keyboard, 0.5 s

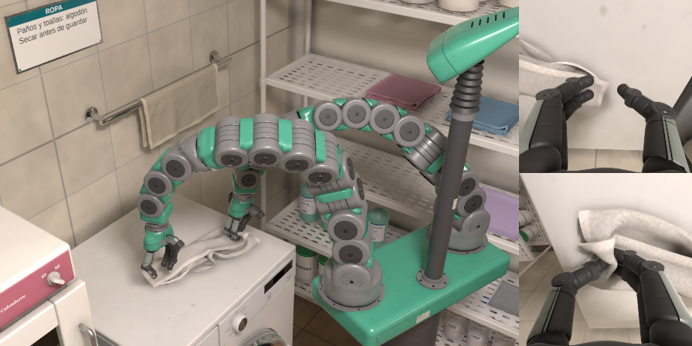R -71 1168 1530, -12 99 9, -58 0 -81, 1, tips 0 -4 143, 12 14 147, -12 13 147. L -275 1114 1300, -4 100 3, -58 0 -81, 33, tips 0 26 145, 12 -24 146, -12 -25 147. Camera 2051, 0 53 85, 100 0 0

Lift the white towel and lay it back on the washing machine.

R> z36 thumb 0 -40 12 index 0 31 8 middle 0 30 9
